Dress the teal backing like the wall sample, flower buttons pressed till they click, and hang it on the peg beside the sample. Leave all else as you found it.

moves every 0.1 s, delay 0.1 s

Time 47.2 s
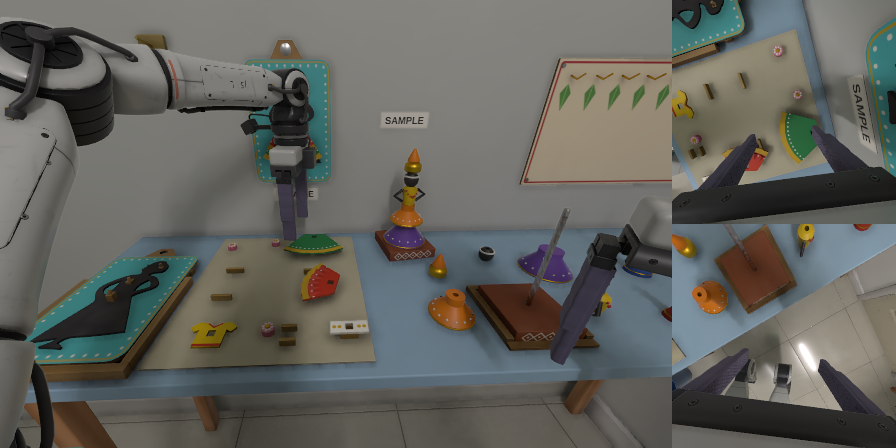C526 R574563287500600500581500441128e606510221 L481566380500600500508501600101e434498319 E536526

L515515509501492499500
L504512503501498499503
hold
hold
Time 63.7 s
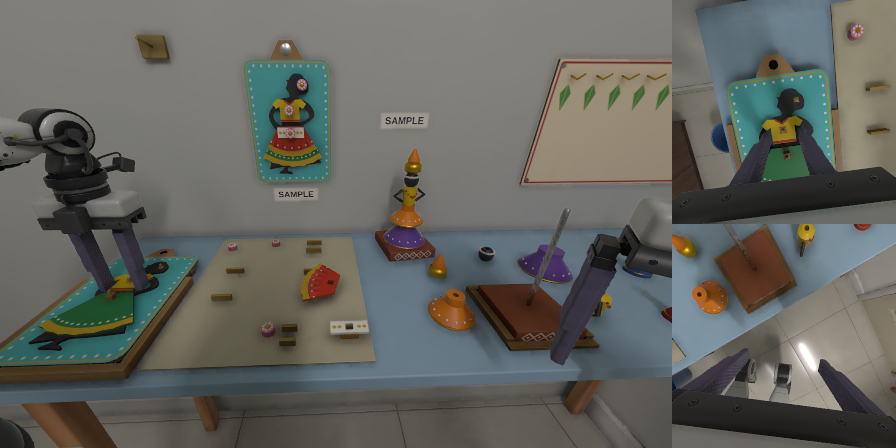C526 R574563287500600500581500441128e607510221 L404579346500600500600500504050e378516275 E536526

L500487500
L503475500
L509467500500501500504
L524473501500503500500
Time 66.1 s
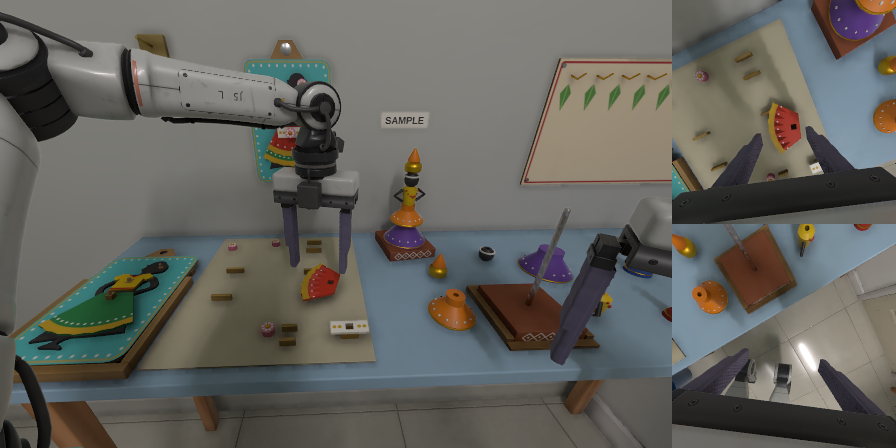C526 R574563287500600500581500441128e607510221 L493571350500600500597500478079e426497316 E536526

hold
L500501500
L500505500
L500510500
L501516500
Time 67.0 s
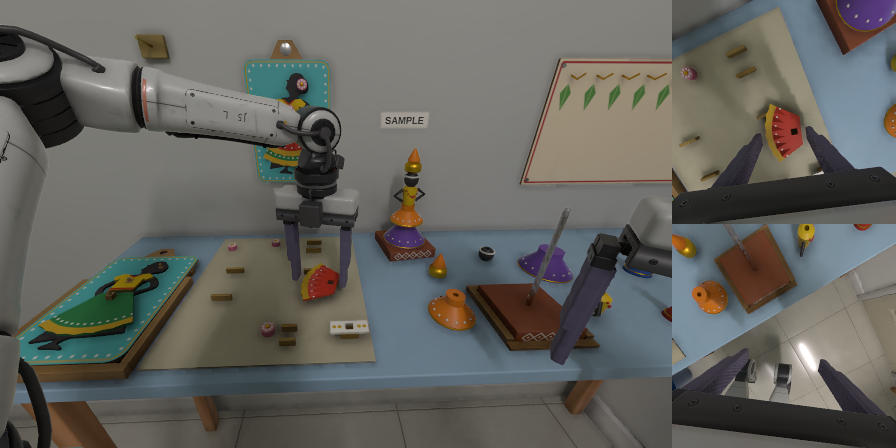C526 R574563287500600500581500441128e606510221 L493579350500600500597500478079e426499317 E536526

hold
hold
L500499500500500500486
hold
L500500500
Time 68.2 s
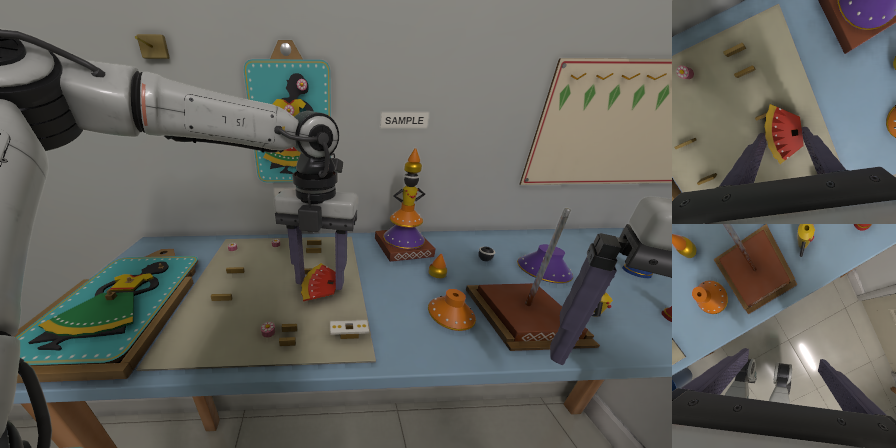C526 R574563287500600500581500441128e606510221 L493580350501600500597499478066e425499317 E536526

L499472500500499500500
L494465499500496500500
L477470495500486500500e480497488
L460481492499476500500
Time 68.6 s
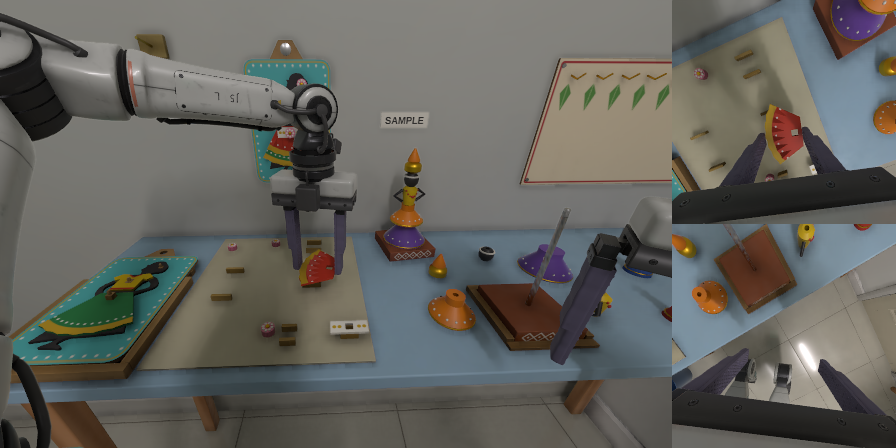C526 R574563287500600500581500441128e606510221 L492572350501600500598499479066e425496315 E536526

L450491491499471500500
L447497490500469501500
L446501489500467501500
L446501489499467501500e456530482
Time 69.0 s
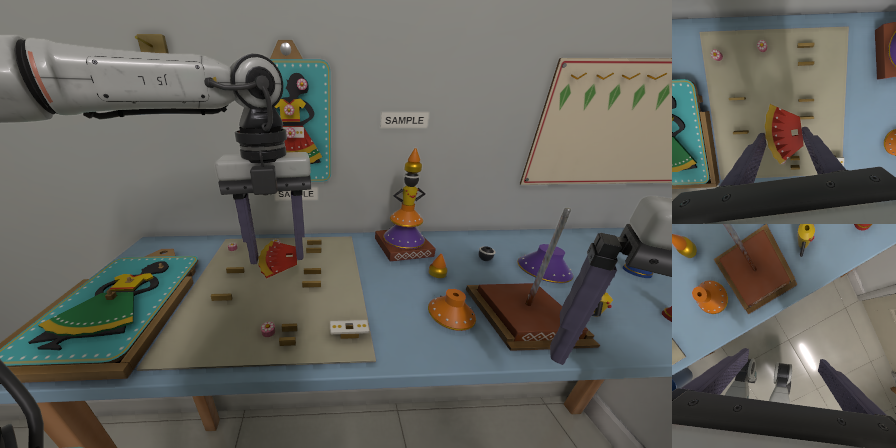C526 R574563287500600500581500441128e606510221 L472564346501600500598499520066e407500307 E536526

L446501489499468501500e460536484
L448501489499469501500e464545487
L456501490499473501500
L463501493499478502500e482523486
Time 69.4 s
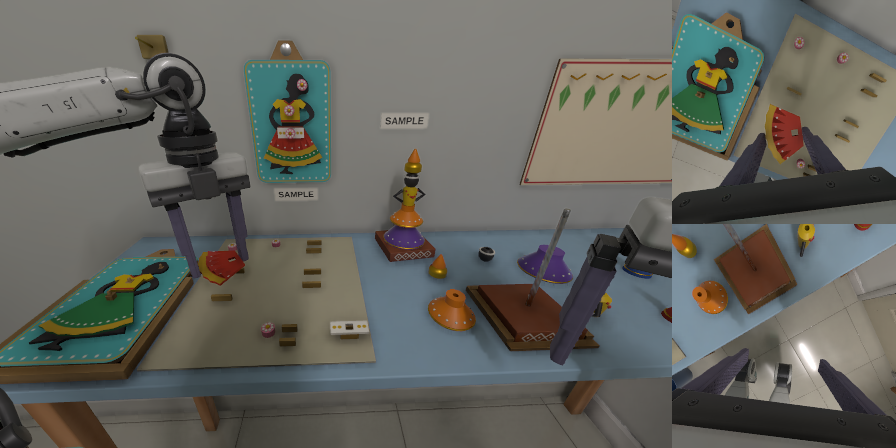C526 R574563287500600500581500441128e607510221 L449565341502600500577498563066e388517300 E536526

L466501493499480502500e486496473
L460501491499477502500e487474455
L452501490500472501500e491462441
L447500490500468501500e495467441
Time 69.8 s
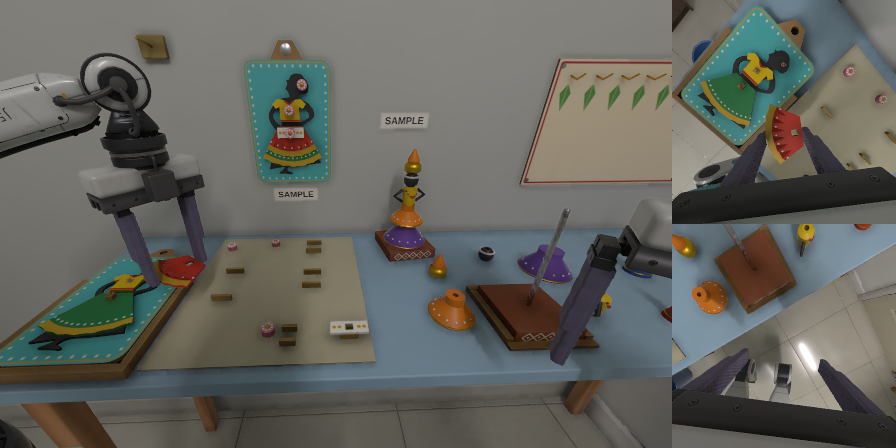C526 R574563287500600500581500441128e607510221 L433565338501600499552500585066e381519288 E536526

L446499489500468501500e498480451
L453506491500472501500e497494465
L465515493500479500500e495505477
L479519496500487501500e495508488
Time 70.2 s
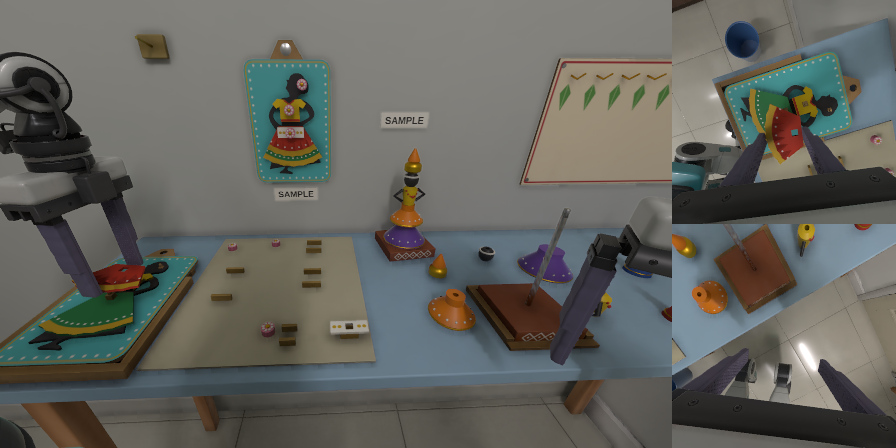C526 R574563287500600500581500441128e607510221 L411566334501600500509500600066e379509266 E536526

L491518498
L498512499500499501500
hold
hold
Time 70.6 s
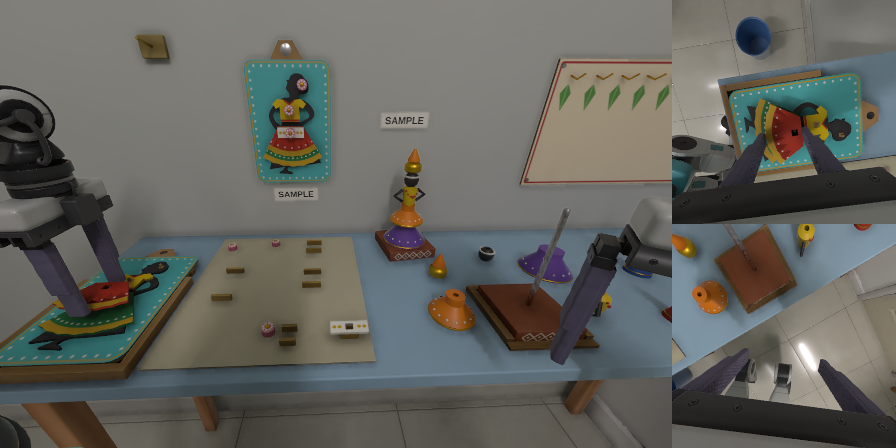C526 R574563287500600500581500441128e607510221 L406573332500600500497500600066e378512263 E536526

hold
hold
hold
L500502501
L500504501
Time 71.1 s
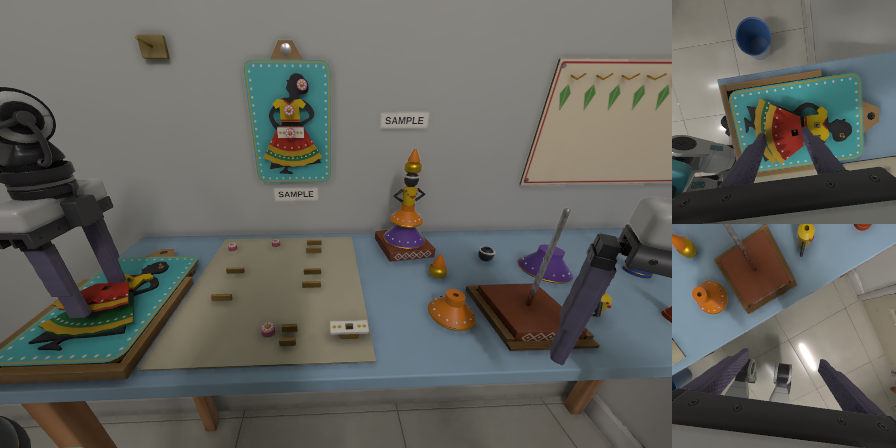C526 R574563287500600500581500441128e607510221 L406573332500600500497500600066e378512263 E536526

L500505500501500499500
L500504500
L500504500
L500505500
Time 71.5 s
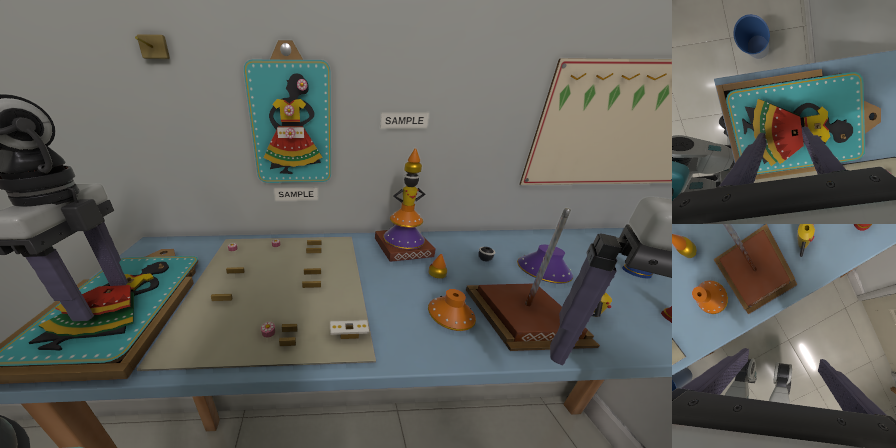C526 R574563287500600500581500441128e607510221 L406575333501600501497499600066e377513262 E536526

L500505500
L500504500
hold
hold
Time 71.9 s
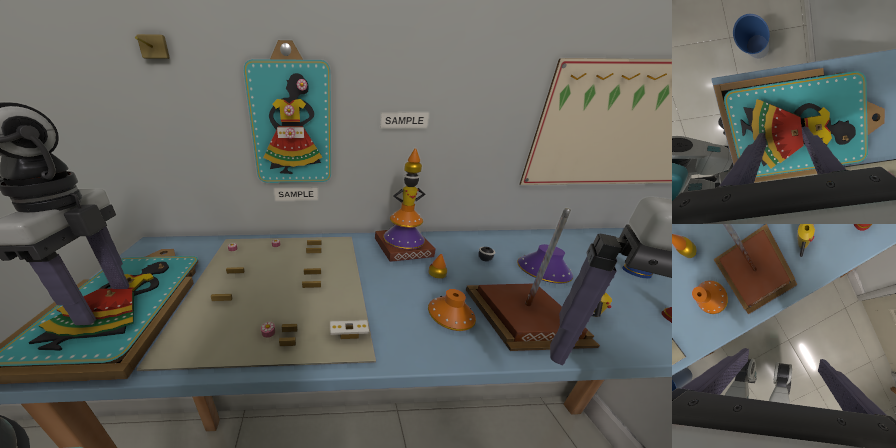C526 R574563287500600500581500441128e607510221 L406577333501600501497499600066e377513262 E536526

hold
L500501500
L500503500
L500503500
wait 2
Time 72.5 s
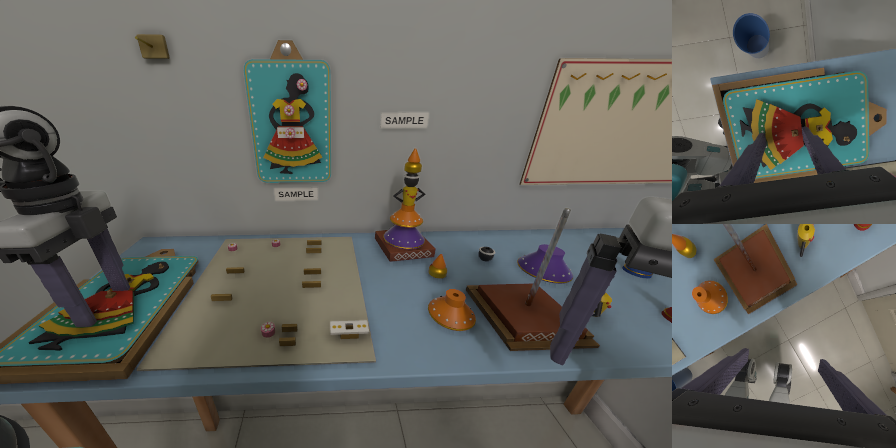C526 R574563287500600500581500441128e607510221 L406578333501600501497499600066e377513262 E536526

L500501500500500500509
hold
hold
hold
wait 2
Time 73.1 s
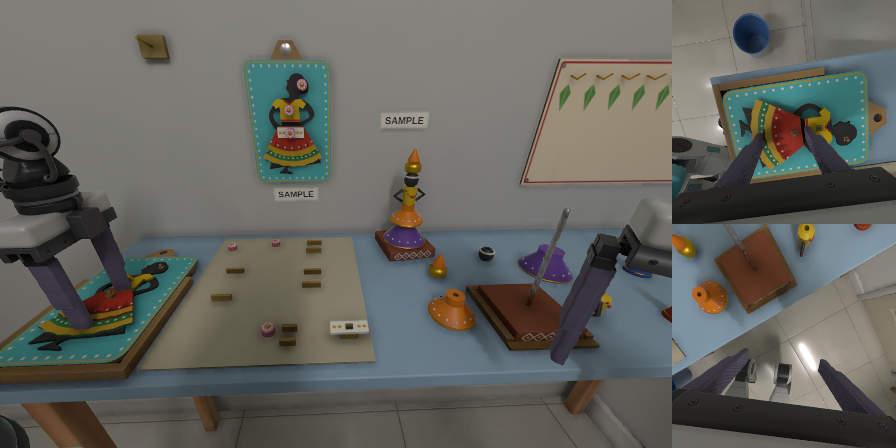C526 R574563287500600500581500441128e606510221 L406578333501600501497499600075e377513262 E536526

L500499500
L500494500
L501486500
L504474499501502500500
L512468499501505500500
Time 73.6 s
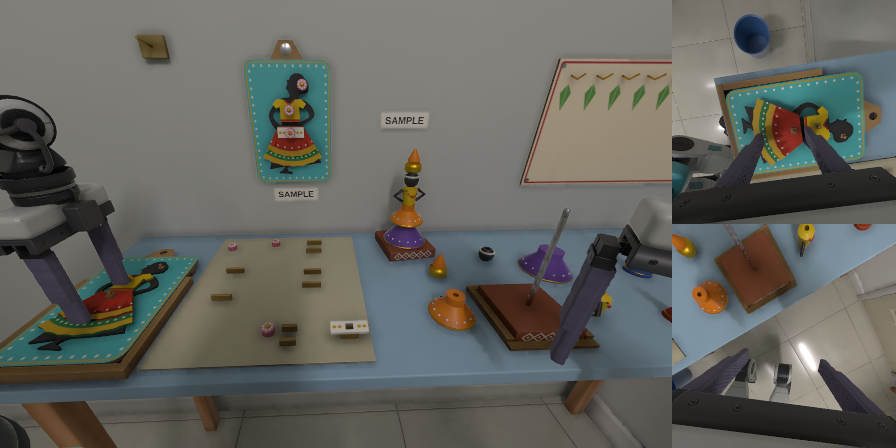C526 R574563287500600500581500441128e607510221 L406574333501600501497499600075e378512262 E536526

L528476498500512501500
L543488497499519501500e501501522
L550496495500523500500
L551499495500524500500
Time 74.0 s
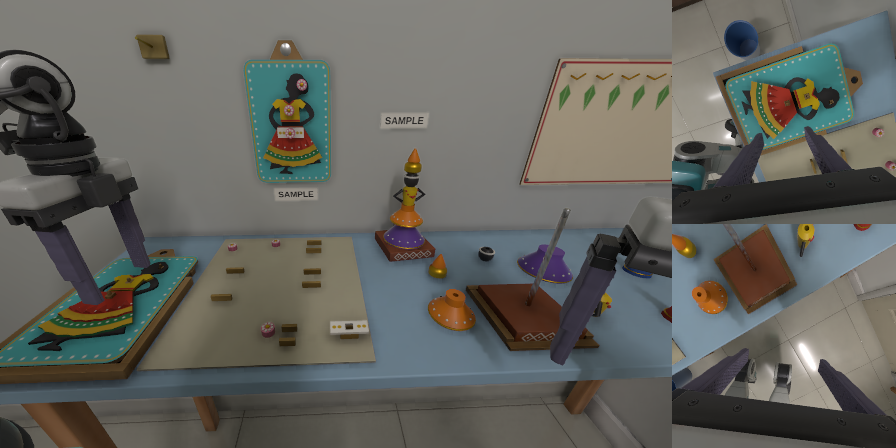C526 R574563287500600500581500441128e606510221 L417565332500600501514499599075e379510267 E536526

L552500495500523500500
L553501495500523499497
L552501495499524499500
L552500496499524499500
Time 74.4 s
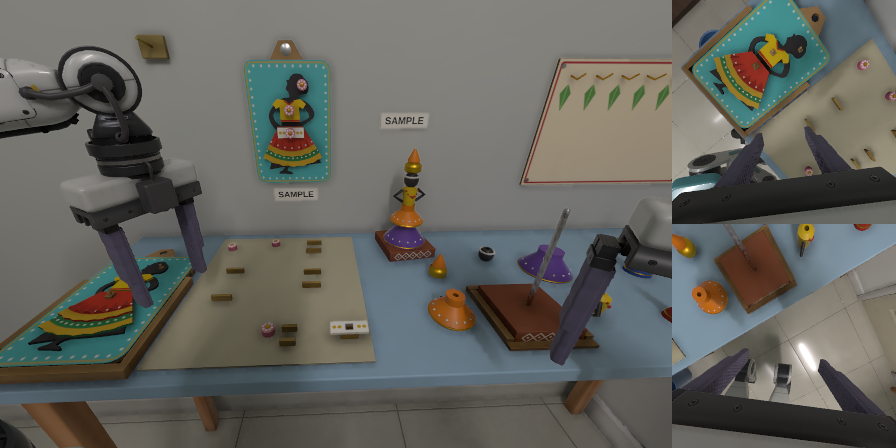C526 R574563287500600500581500441128e607510221 L442565329500600502551499586075e382511282 E536526

L552500496500523499500
L553500496500523499500
L553500495500523499500
L553500495500523499500
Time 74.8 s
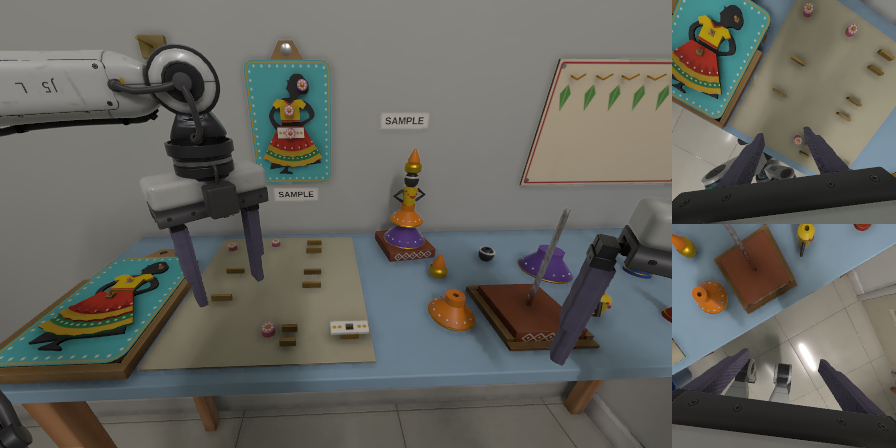C526 R574563287500600500581500441128e607510221 L462565327499600501575500566072e394504296 E536526

L553500496500524499500
L554500496500524499500
L554500496500523498500e543489520
L552502496500523498497e540502527
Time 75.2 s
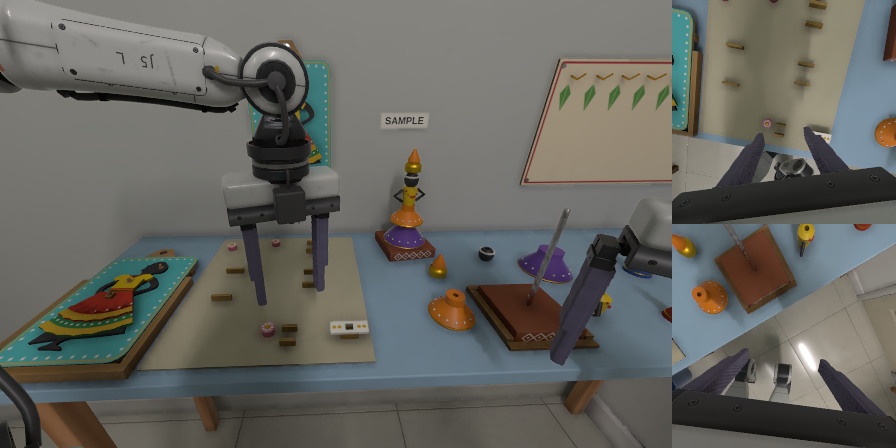C526 R574563287500600500581500441128e606510221 L487565324499600501595501532072e413491302 E536526

L546507497499521499500e536510529
L537512497499516499500e530513525
L521514499500509499497e516512518
L508513500e504510510
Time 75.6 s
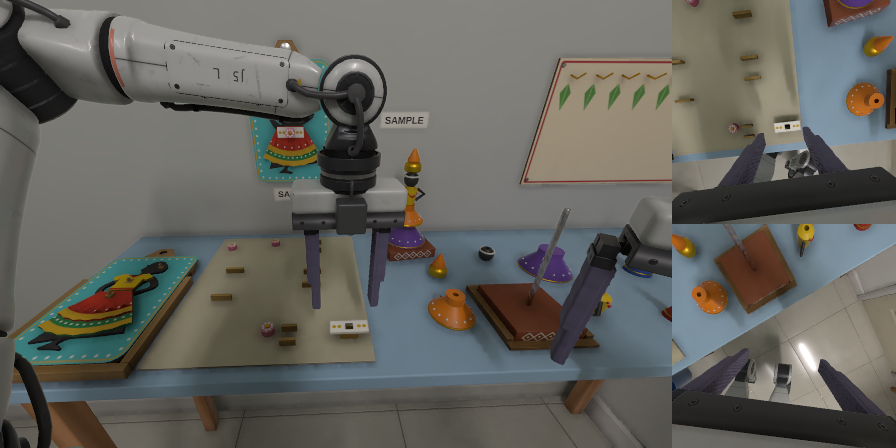C526 R574563287500600500581500441128e606510221 L503567323499600500600501506069e429493314 E536526

Le499506505
L500503500
hold
hold
